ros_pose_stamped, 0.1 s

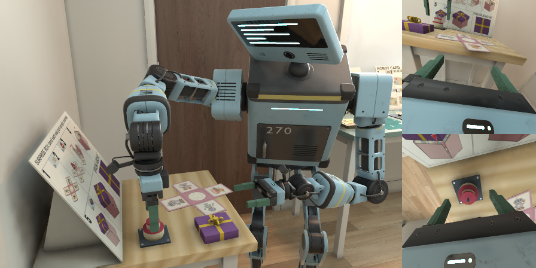R 642 -376 60, 0 0 -100, -90 -43 0, 90. L 352 -166 -22, 41 -91 -2, -91 -41 -3, 110. Base. Camera 1301 -122 492, -94 -18 -30, -19 98 -1
right_pose: {position: {x: 0.6424, y: -0.3759, z: 0.0600}, orientation: {x: -0.847, y: 0.532, z: 0.000, w: 0.002}}
right_gripper: {position: 0.0900}
left_pose: {position: {x: 0.3522, y: -0.1657, z: -0.0217}, orientation: {x: 0.594, y: -0.397, z: 0.594, w: 0.369}}
left_gripper: {position: 0.1100}
base: {forward: 0.0000, left: 0.0000, turn_left: 0.000}

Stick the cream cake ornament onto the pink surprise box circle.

right_pose: {position: {x: 0.6429, y: -0.3763, z: 0.0597}, orientation: {x: -0.847, y: 0.532, z: -0.001, w: 0.002}}
left_pose: {position: {x: 0.3515, y: -0.1674, z: -0.0274}, orientation: {x: 0.600, y: -0.376, z: 0.599, w: 0.373}}
base: {forward: 0.0000, left: -0.0002, turn_left: 0.000}
